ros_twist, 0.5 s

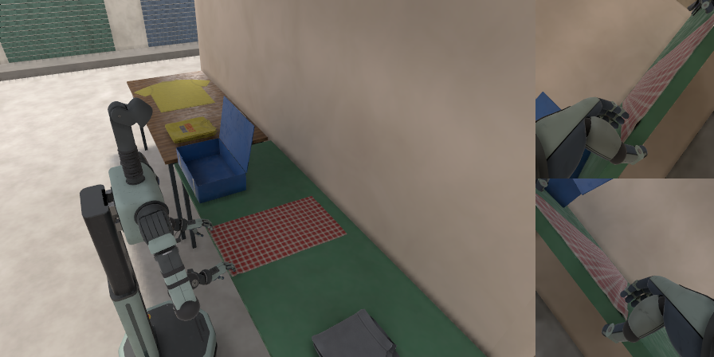R 330 -143 10, 56 11 -82, 81 15 57, 50, tips 13 8 105, 18 71 106, 3 71 105, -10 72 102. L 328 150 10, 56 -10 -83, -81 15 -57, 50, tips 13 -8 104, 18 -71 105, 3 -71 105, -10 -72 102. Base. Camera 17 -1151 1330, 37 72 -59, 90 -45 2

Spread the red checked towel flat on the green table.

right_twist: {linear: {x: 0.000, y: -0.001, z: -0.005}, angular: {x: 0.00, y: 0.00, z: 0.00}}
right_gripper: {position: 0.050}
right_thumb: {thumb_x: 0.000, thumb_y: 0.000, thumb_z: 0.000}
right_index: {index_x: 0.000, index_y: 0.000, index_z: 0.000}
right_middle: {middle_x: 0.000, middle_y: 0.000, middle_z: 0.000}
right_ring: {ring_x: 0.000, ring_y: 0.000, ring_z: 0.000}
left_twist: {linear: {x: 0.000, y: 0.001, z: -0.004}, angular: {x: 0.01, y: 0.00, z: 0.01}}
left_gripper: {position: 0.050}
left_thumb: {thumb_x: 0.000, thumb_y: 0.000, thumb_z: 0.000}
left_index: {index_x: 0.000, index_y: 0.000, index_z: 0.000}
left_middle: {middle_x: 0.000, middle_y: 0.000, middle_z: 0.000}
left_ring: {ring_x: 0.000, ring_y: 0.000, ring_z: 0.000}
cmd_vel: {linear: {x: 0.000, y: 0.000}, angular: {z: 0.000}}
